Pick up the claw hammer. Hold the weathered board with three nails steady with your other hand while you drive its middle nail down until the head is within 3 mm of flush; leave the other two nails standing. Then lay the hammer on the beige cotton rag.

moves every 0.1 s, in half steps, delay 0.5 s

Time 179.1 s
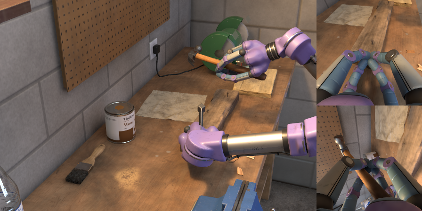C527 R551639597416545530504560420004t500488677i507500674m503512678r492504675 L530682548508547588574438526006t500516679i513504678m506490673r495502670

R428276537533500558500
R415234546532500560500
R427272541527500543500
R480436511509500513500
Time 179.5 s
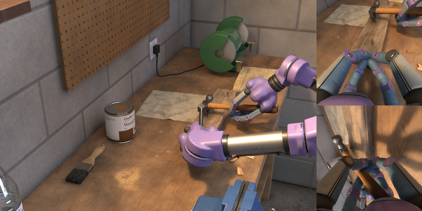C527 R567686589437575519520539410004t500488677i507500674m503512678r493503675 L530682548508547588574438526006t500516679i513504678m506490673r495502670

R540616478492500485500
R578734463476500460500
R589778451461500434500r523496483
R560686468471500450500
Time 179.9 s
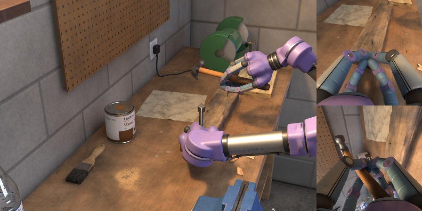C527 R553644596417548530505558419004t500488677i507500674m503512678r492504676 L530682548508547588574438526006t500516679i513504678m506490673r495502670

R485450508509500513500
R428278537533500558500
R414236545533500558500m497471479r524494483
R427274541527500543500
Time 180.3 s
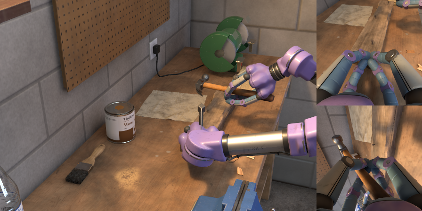C527 R562671591428565524514548413004t500488677i507500674m503512678r492503675 L530682548508547588574438526006t500516679i513504678m506490673r495502670

R480434513508500515500
R542616479492500485500t500518488
R578734461477500458500
R589778451461500434500
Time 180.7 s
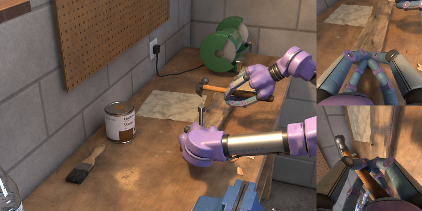C527 R557657594421555527509554416004t500488677i507500674m503512678r492504675 L530682548508547588574438526006t500516679i513504678m506490673r495502670

R575698460470500447500
R530482484503500505500
R493318502529500550500 Lr488497507
R488340507526500545500
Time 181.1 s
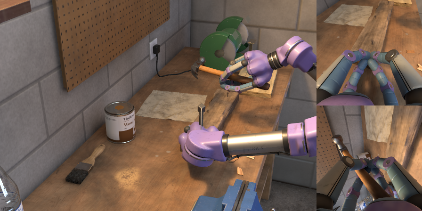C527 R555649595419551529507557418004t500488677i507499674m503512678r492503675 L530682548508547588574438526006t500516679i513504678m506490673r495502670

R494432505
R497490503
hold
hold
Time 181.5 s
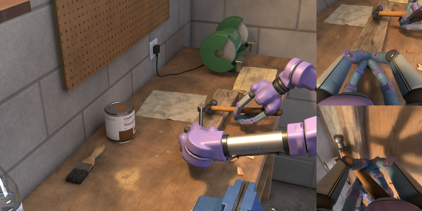C527 R569676588430568522516545412004t500488677i507500674m503512678r492504675 L530682548508547588574438526006t500516679i513504678m506490673r495502670

hold
hold
hold
hold
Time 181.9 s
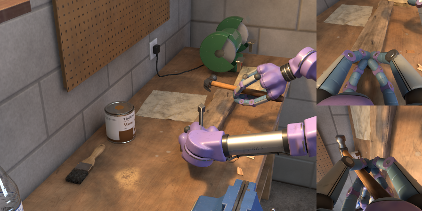C527 R567661589422556527509554416004t500488677i507499674m503512678r492503675 L530682548508547588574438526006t500516679i513504678m506490673r495502670

hold
hold
hold
hold
hold
Rr524495483
hold
hold
hold
hold
hold
Lr488498507
hold
hold
hold
hold
hold
Rr524494483
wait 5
R455422526510500515500
R407344552518500530500
R405344553516500530500
R478498517501500502500
R546650480488500478500
R583748460472500452500
R589784451460500430500
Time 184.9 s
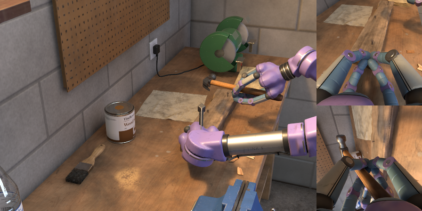C527 R564656591420553528508556417004t500488677i507500674m503512678r492503675 L530682548508547588574438526006t500516679i513504678m506490673r495502670

R547644474478500460500
R470400516516500530500
R423254542536500563500r523498483
R414234545533500558500
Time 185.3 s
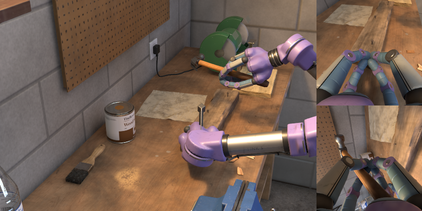C527 R557652595419551529507557418004t500488677i507499674m503512678r492503675 L530682548508547588574438526006t500516679i513504678m506490673r495502670

R435302535522500538500r524496483
R493472504506500508500
R549644475489500480500
R581748457472500452500r524497483
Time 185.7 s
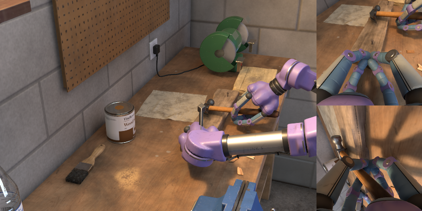C527 R565677590430568523516545412004t500488677i507500674m503512678r492504675 L530682548508547588574438526006t500516679i513504678m507490673r495502670

R591784452458500429500m497471479
R547644474478500460500
R470402518517500528500
R423256542536500563500
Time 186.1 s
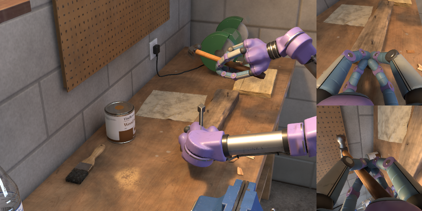C527 R553640597416545530503560420004t500488677i507499674m503512678r492503675 L530682548508547588574438526006t500516679i513505678m506490673r495502670

R414234545533500558500
R435302535522500538500
R493472504504500507500
R549642475489500480500
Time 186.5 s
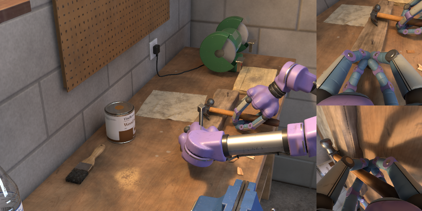C527 R568687589437575519520539410004t500488677i507499674m503512678r493502675 L530682548508547588574438526006t500516679i513505678m506491673r495502670

R581746459472502452500m497471480
R591782452458502429500
R547644474478500462500
R470402518518498530500
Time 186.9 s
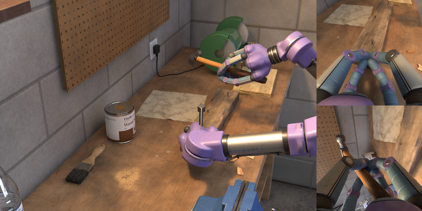C527 R552638597415543531502561420004t500488677i507499674m503512678r492504676 L530682548508547588574438526006t500516679i513505678m506491673r495502670

R423258542536498561500r523498483
R414234545534500556500m497471479r524495483
R433302535522502538500
R493472504503500509500t500518489m497472480
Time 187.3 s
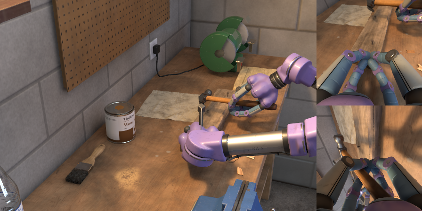C527 R567683589435573520518541411004t500488677i507499674m503512678r492503675 L530682548508547588574438526006t500516679i513505678m506490673r495502670

R551644475487500480500
R583746460472500452500i481501487r523497484 Li498499499
R589782451460500430500
R545646476478500460500t500517489m497473481
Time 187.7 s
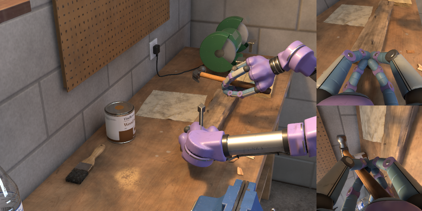C527 R557655594420553528508556417004t500488677i507499674m503512678r492504676 L530682548508547588574438526006t500516679i513504678m506490673r495502670

R470404518517500528500i482501488r522496485
R423256542536500561500t500516490i483501489m497474482r520498486
R414232545533500558500m497474482r521495486
R433300535522500538500t500516490m497474483
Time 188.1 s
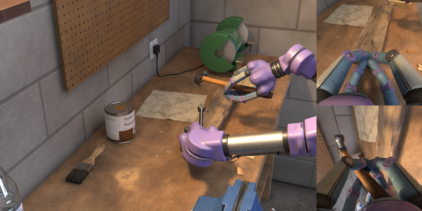C527 R559659593421555527509554416004t500488678i507499674m503512678r492503676 L530682548508547588574438526006t500516679i513504678m506490673r495502670

R493470504504500507500i484500489m497475483
R549642475489500480500t500515490r520495486
R581746459472500454500i485501490m498476484r520496487
R591782452458500429500t500515491
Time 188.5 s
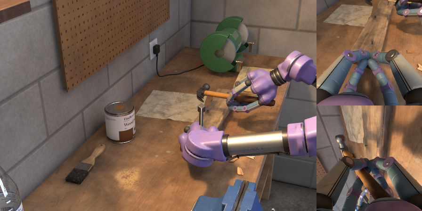C527 R560662593422557527510553416004t500488678i507500674m503512678r492504676 L530682548508547588574438526006t500516679i513505678m506490673r495502670

R547644476478500460500
R470402518518500530500t500516490i484501489m497475483r520496486
R423256542536500563500i484501490r519498487
R414234545534500556500t500515490r520495487
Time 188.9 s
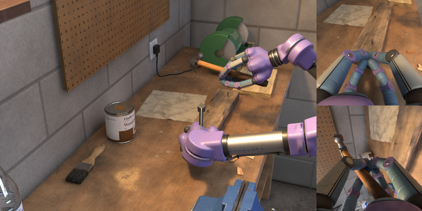C527 R557652595419551529507557418004t500488678i507499674m503512679r492503676 L530682548508547588574438526006t500516679i513505678m506490673r495502670

R433302535522500538500i485500490m497476484
R493474504504500507500t500515491
R551644475489500480500
R581746459472500452500t500516490r520498487
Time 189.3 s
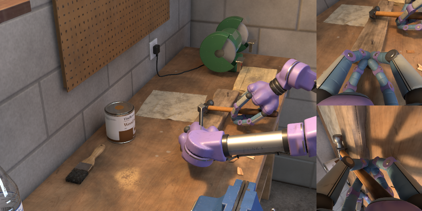C527 R565677591430568523516546412005t500488678i507500674m503513679r491505676 L530682548508547588574438526006t500516679i513505678m506490673r495502670

R589782451458500429500
R565656465475500457500r519497487
R520436489511500520500t500514491i485501491r519496488
R490310505532500553500i486501491m497477485
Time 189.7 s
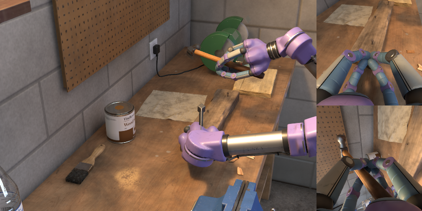C527 R553640597416545530503560420005t500488678i507499674m503512678r491503676 L530682548508547588574438526006t500516679i513505678m506490673r495502670

R489356509525500541500
R494446505
hold
Rr520495487
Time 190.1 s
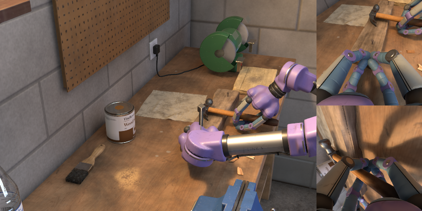C527 R570688588438576518520538410004t500488678i507499674m503512679r492503676 L530682548508547588574438526006t500516679i513505678m506491673r495502670

hold
hold
hold
hold
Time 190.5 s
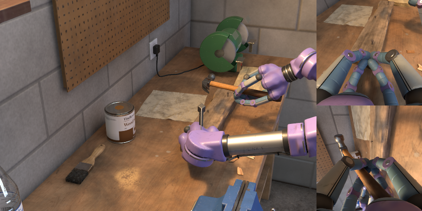C527 R568661589421555527509554417005t500488678i507499674m503512679r491504676 L530682548508547588574438526006t500516679i513505678m506490673r495502670

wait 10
Rr521494486
hold
hold
hold
hold
hold
hold
hold
Li497499499
hold
hold
hold
hold
hold
R455416524511500520500
R412334549519500535500 Li497498498
R417348548518500530500r521492486
R488510511501502502500
R550658477486500477500i486501491
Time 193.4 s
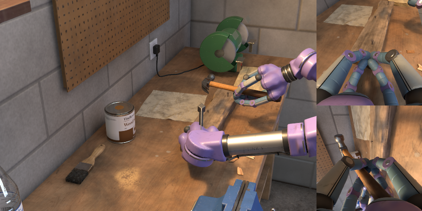C527 R568661589421555527509554417005t500488678i507499674m503512679r491504676 L530682548508547588574438526006t500516679i513505678m506490673r495502670

R583750458471500450500r521494486
R591778452459500427500i485501490
R542624477481500465500
R465380521521500535500m498476484
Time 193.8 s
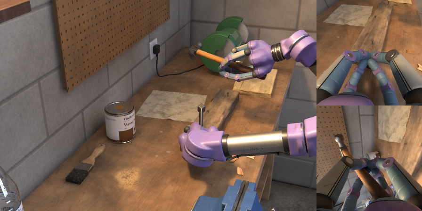C527 R554637596414540531500562422005t500488678i507499674m502512679r491504676 L530682548508547588574438526006t500516679i513504678m507490673r495502670

R421250541538498563500r519498487
R412238545533500558500t500515491r520495487 Li498499499
R438320534521500535500r520496487
R499492502503500505500
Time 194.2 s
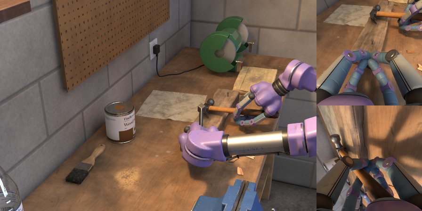C527 R571688588437575519520539410005t500488678i507499674m503512678r492502676 L530682548508547588574438526006t500516679i513504678m506491673r495502670

R555654475488500478500
R585750459471502450500
R589778451459500427500
R540620478481500465500i486501491
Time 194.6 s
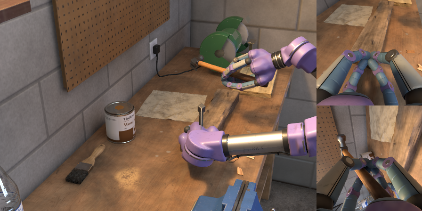C527 R555641596415542531501561420005t500487678i507499674m502512679r491503676 L530682548508547588574438526006t500516679i513504678m506490673r495502670

R462378522521500535500
R419250541537500565500m497477485r519497488
R412236545533500558500r519495488
R440318532521500535500
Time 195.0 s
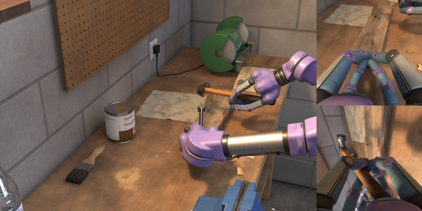C527 R567676590429566524515547413005t500487678i507499674m502512679r491503676 L530682548508547588574438526006t500516679i513504678m506490673r495502670

R499492502503500505500i487501491m497478485
R554656474488500478500i487501492m497478486r518496489
R583750460471500450500t500514492
R591778452459500427500
